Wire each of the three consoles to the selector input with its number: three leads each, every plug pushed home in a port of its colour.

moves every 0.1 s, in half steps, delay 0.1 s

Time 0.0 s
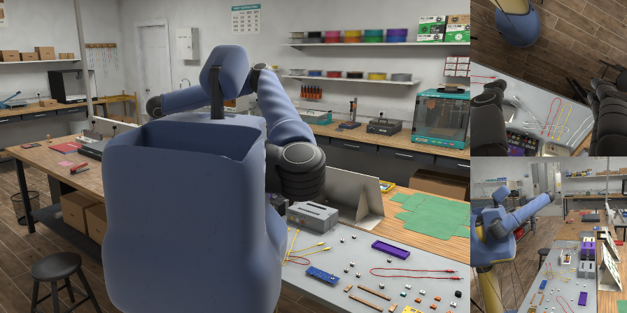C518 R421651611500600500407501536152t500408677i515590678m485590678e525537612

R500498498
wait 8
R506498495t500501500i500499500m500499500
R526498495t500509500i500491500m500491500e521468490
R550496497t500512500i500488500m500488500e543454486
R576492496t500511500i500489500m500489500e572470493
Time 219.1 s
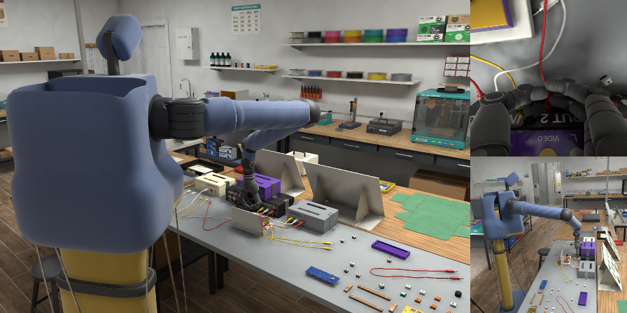C518 R517718702506600506432500573000t500487658i515504659m485513660e571574626

Rt500515491i500490494m500486493
Rt500507495i500499497m500494496
Rt500497499i500510500m500502499
Rt500493501i500514501m500505500
Rt500493501i500514501m500505500
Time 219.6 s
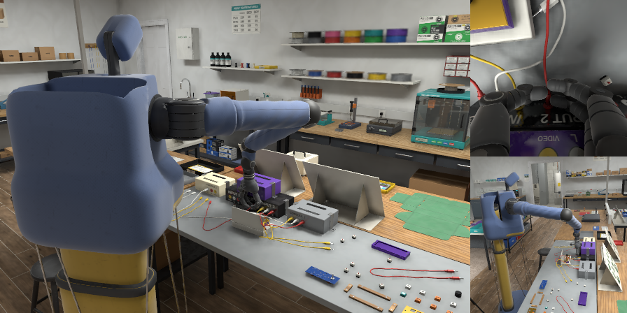C518 R517718702506600506432500573005t500485658i515511659m485515660e571574626

R498496498500500500500i500508502
Rt500498500i500502501
Rt500500499
R496488496i500499500
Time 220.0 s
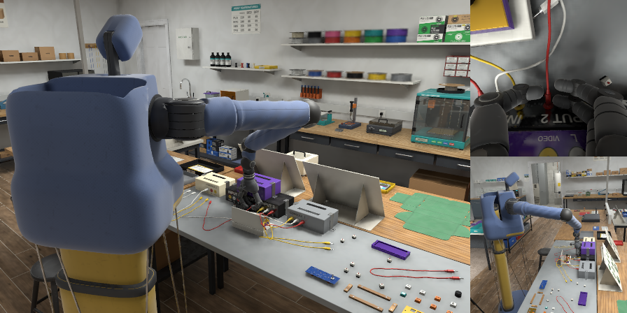C518 R517718702505600506432500573015t500480659i515518661m485518660e571574626

R491474491m500499500
R480462478498500502500
R466458463494500505500
R462460458493500507500
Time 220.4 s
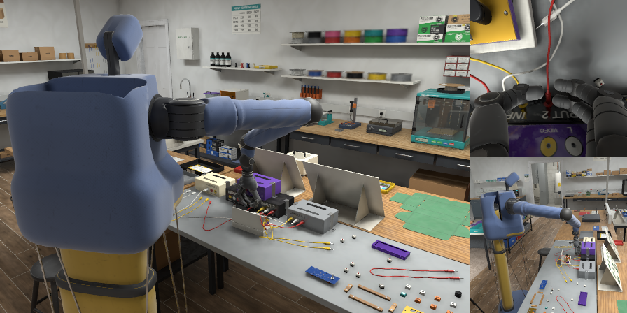C518 R513711697504600504432499573015t500481658i515518661m485518660e573571624

R464466463493500507500e505486493
R473478475494500505500
R487490489496500502500
R496496496
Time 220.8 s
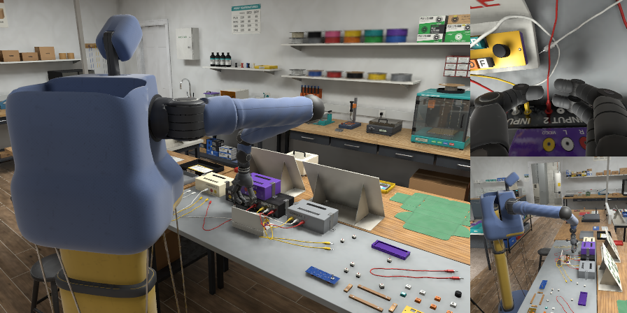C518 R508707692500600501432500573015t500481658i515518661m485517660e574569623

hold
hold
R491472495500504500500t500505500i500494499m500495500
R483450492500512500500
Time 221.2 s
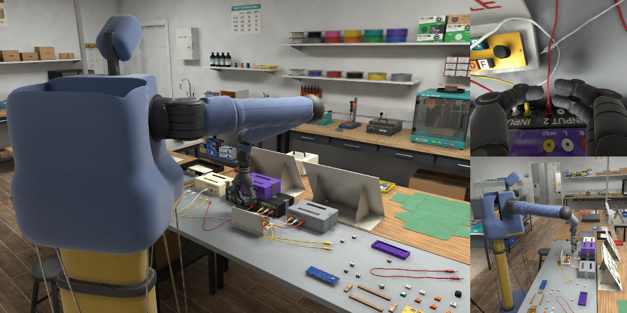C518 R507705691500600500433500574013t500481658i515517660m485517660e574568622

R466442481500534500500i500495500m500495500
R451450471498560500500t500503500i500495500m500495500e496492504
R443470470498574500500t500503500i500495500m500495500e491502513
R441494470500578500500t500503500i500495500m500495500e489516515
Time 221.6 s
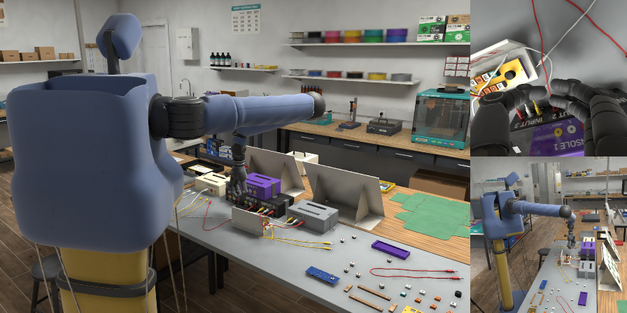C518 R498695686500600500467500594001t500486658i515510660m485510660e574566623

R440526466500576500500t500504500e484538520
R442548468500572500500t500504500i500498500e482546522
R457562476498550500500t500500499e486548518
R477556488500522500500t500504497i500495497m500495497e491540509
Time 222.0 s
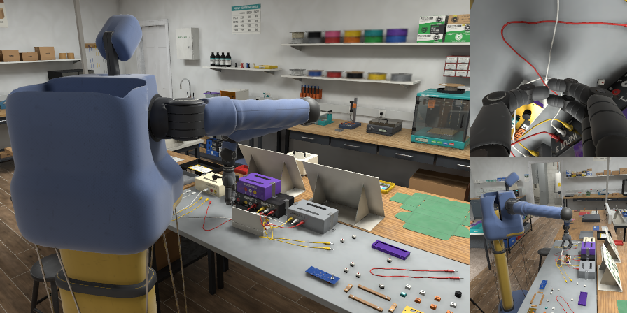C518 R487704680501600500516500599000t500490658i515507660m485507660e570575628

R491534495t500509494i500490495m500490495
Rt500515490i500487492m500487492
R498498496500500502500t500511494i500491495m500491495
Rt500505498i500496498m500496498
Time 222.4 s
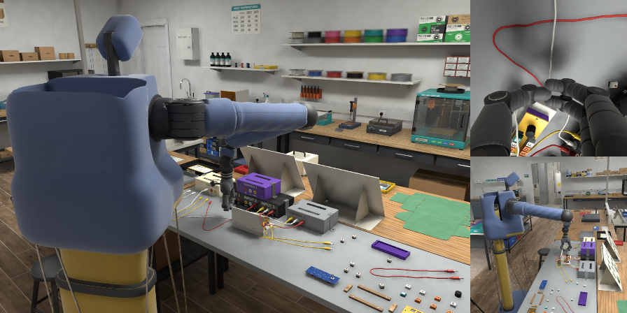C518 R486709680500600500519500598000t500494655i515503658m485503658e569578629

Rt500501500i500500501m500499500
R498496500t500498501i500502501m500502501
Rt500497501i500503501m500503501
hold
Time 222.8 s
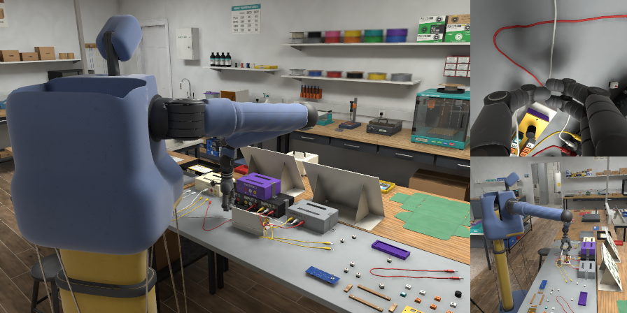C518 R486709680500600500519500598000t500492657i515505659m485505659e569578628

R492502503506500497500
R481512514516500496500
R470520523526500495500t500505497i500496497m500496497
R463524528531500493500t500511493i500491494m500491494
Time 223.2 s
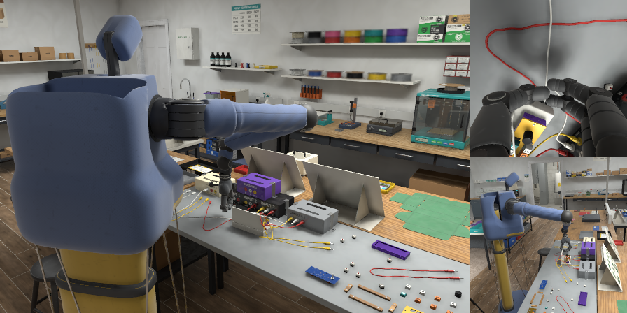C518 R483712683502599510519490598000t500491657i515506659m485506659e568581629

R463528528531500493500t500515491i500487493m500487493
R468530523528500495500t500511494i500491495m500491495e488532505
R479528514520500496500t500505497i500496498m500496498
R489524507512500499500t500499500i500501500m500501500
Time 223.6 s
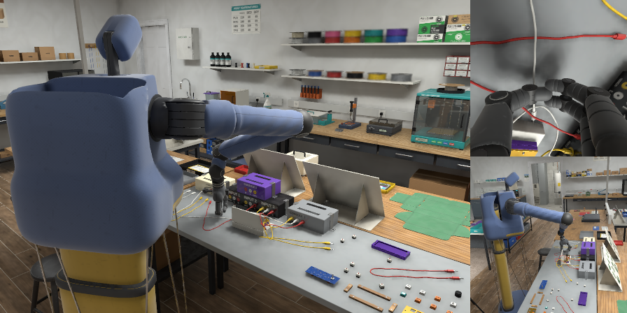C518 R477718689506596528518471594000t500494656i515503658m485503658e564587632

R494522501t500497501i500502501m500502501
R498518498t500496501i500503501m500503501
R498514496t500499500i500499500m500499500
Rt500507497i500493497m500493497
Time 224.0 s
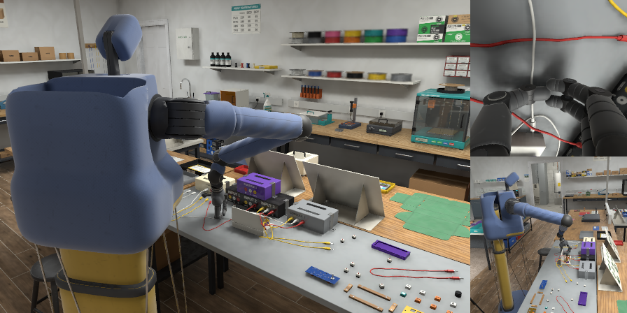C518 R477723689506595530518469593000t500492656i515506659m485506659e564591631

Rt500513493i500488494m500488494
Rt500513492i500488493m500488493
hold
R498498500i500489494m500489494
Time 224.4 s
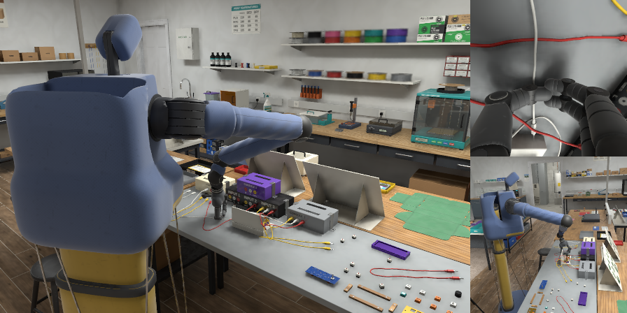C518 R477723689506595530518469593000t500495655i515503658m485503658e564591631

R498500500
hold
Rt500512493
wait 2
R477500508i500489493m500489493
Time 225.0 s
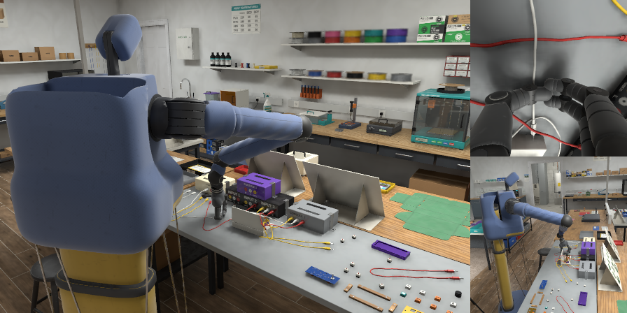C518 R477723689506595530518469593000t500495655i515502658m485502658e564591631

R458500518
R451500529e460506544
R450500539
R454500547
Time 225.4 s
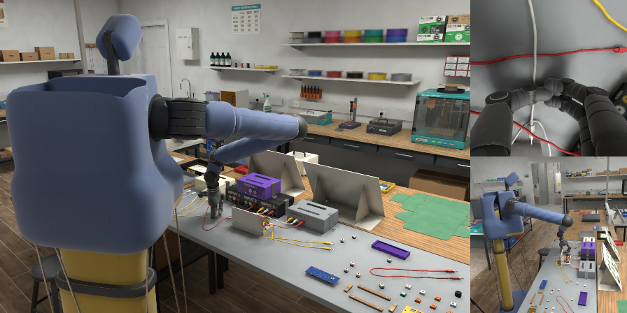C518 R469723694506595530518469593000t500495655i515502658m485502658e556592640

R465496548
R477484534
R488470517e493484511
R494460505e503472506
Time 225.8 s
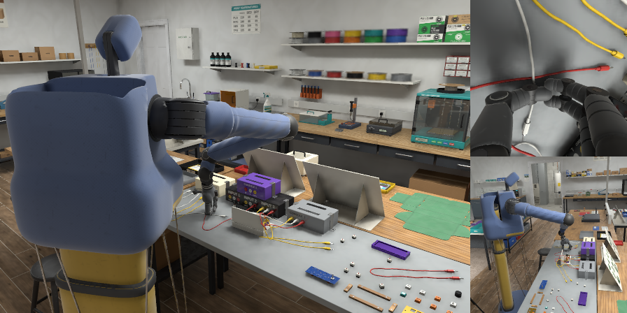C518 R463722703506595530518469593000t500495656i515502658m485502658e551591645

R496458498e506474501
R498472498e506488497
hold
Rt500500501i500501500m500501500
